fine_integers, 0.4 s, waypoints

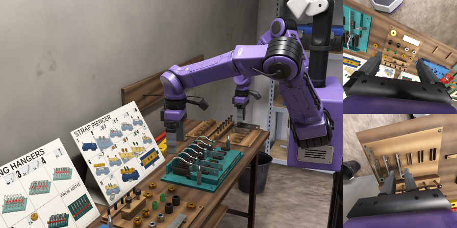R 347 -513 82, 0 1 -100, 20 98 1, 26. L 479 284 261, 0 0 -100, 0 100 0, 94. Base. Camera 177 1411 759, 26 -91 -32, -96 -26 -2
34696,-51279,8178,-3216,-31207,-125,2637,47933,28395,26120,-1,31411,3,9400,0,0,0

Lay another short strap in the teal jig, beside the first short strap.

34721,-51445,2879,-3193,-31243,-5,2638,47922,28436,26125,-1,31414,2,9400,-6,4,0
